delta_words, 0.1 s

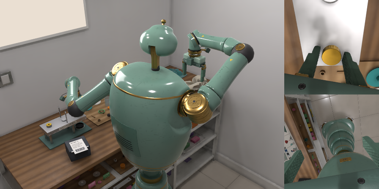R 257 668 1397, 0 100 0, 67 0 -74, 110. L -449 986 1569, 0 100 0, -47 0 88, 42. Base. Camera 1113, -1 48 87, 100 3 0

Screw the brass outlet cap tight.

R right 0 L right 1 up 1 ccw 4
